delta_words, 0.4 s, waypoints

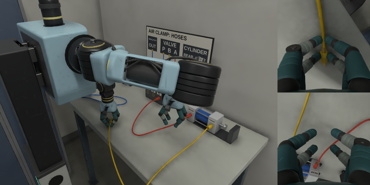R 127 514 670, 0 100 0, -90 0 43, 25, tips 18 -20 131, 19 21 131, -19 21 131, -19 -21 131. L -168 629 821, -1 100 0, -100 -1 8, 2, tips 19 9 132, 19 -10 132, -19 -12 131, -19 13 130. Base. Camera 645, -1 48 87, 100 3 0

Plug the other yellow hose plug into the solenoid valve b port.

R near 1 open 1t500499500i500500500m500500500r500500501 L right 9 up 45 away 9 cw 5 close 2t500469479i500542466m500539471r500461473 B500500500
